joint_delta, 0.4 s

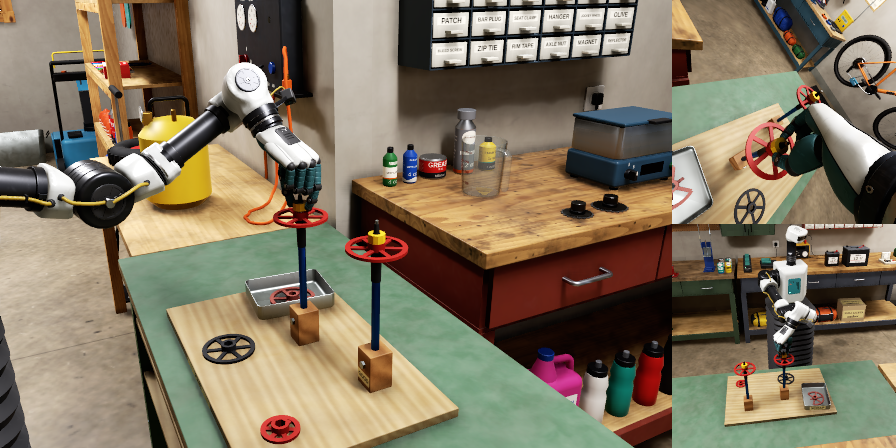R joints 68 -9 53 -41 -103 61, 655 -241 302, -1 0 -100, 38 -93 -1, 12, tips 15 28 124, 15 65 126, 7 45 63, -10 43 55, -22 42 50. Torso joints 332. Base. Camera 129 -1136 650, 52 78 -35, 83 -56 -1

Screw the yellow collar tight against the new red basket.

R619498242499458791488t502519494i503480493m500500500r500500500l500500500 B500500500
